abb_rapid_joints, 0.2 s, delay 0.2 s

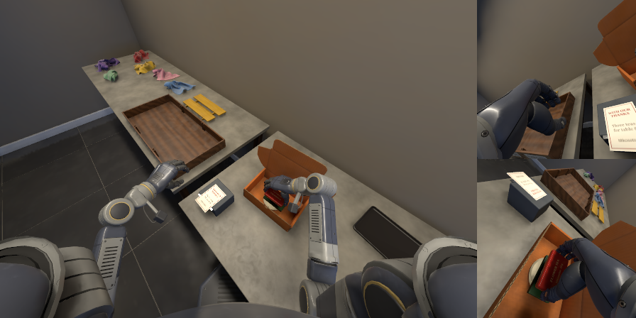R joints -3 1 12 104 30 -85 -55, 412 -161 880, -1 -1 -100, 67 74 -1, 85, tips 16 -4 124, 21 96 125, 4 96 125, -13 96 122, -28 93 108. L joints -45 -27 58 119 68 -45 -47, 437 213 1004, 51 -24 -83, -74 37 -56, 30, tips 15 -24 125, 21 -69 125, 4 -69 125, -13 -70 122, -28 -72 109. Torso joints 670. Base. Head 0 52. Camera 108 0 1525, 62 0 -78, 0 -100 0
T_ROB_R: MoveAbsJ [-2.8,1.4,12.5,103.9,30.1,-84.6,-55.0], vmax, fine, tool0;
T_ROB_R: g_MoveTo 84.9;
T_ROB_R: Set_thumb [15.7,-4.1,124.3];
T_ROB_R: Set_index [20.6,95.5,125.4];
T_ROB_R: Set_middle [4.3,95.9,125.3];
T_ROB_R: Set_ring [-12.8,95.9,121.8];
T_ROB_R: Set_little [-28.1,93.4,107.8];
T_ROB_L: MoveAbsJ [-44.6,-26.5,58.5,118.7,68.0,-44.5,-47.2], vmax, fine, tool0;
T_ROB_L: g_MoveTo 30.0;
T_ROB_L: Set_thumb [15.0,-24.4,124.6];
T_ROB_L: Set_index [20.7,-69.5,125.3];
T_ROB_L: Set_middle [4.3,-69.3,125.4];
T_ROB_L: Set_ring [-12.9,-70.5,121.9];
T_ROB_L: Set_little [-27.7,-72.0,109.0];
Set_torso [670.3];
Set_base [0.0,0.0,0.0];
Set_head [0.0,51.5];

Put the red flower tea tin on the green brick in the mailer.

T_ROB_R: MoveAbsJ [-2.6,0.3,12.6,98.7,30.9,-79.1,-58.6], vmax, fine, tool0;
T_ROB_R: g_MoveTo 69.8;
T_ROB_R: Set_thumb [15.4,17.5,125.5];
T_ROB_R: Set_index [20.1,84.1,126.5];
T_ROB_R: Set_middle [4.0,88.7,125.2];
T_ROB_R: Set_ring [-12.8,92.0,122.2];
T_ROB_R: Set_little [-28.0,94.1,107.6];
T_ROB_L: g_MoveTo 30.8;
T_ROB_L: Set_thumb [15.0,-24.2,124.6];
T_ROB_L: Set_index [20.6,-70.2,125.3];
T_ROB_L: Set_middle [4.3,-69.5,125.4];
T_ROB_L: Set_little [-27.7,-72.2,109.0];
Set_base [0.1,0.0,0.0];
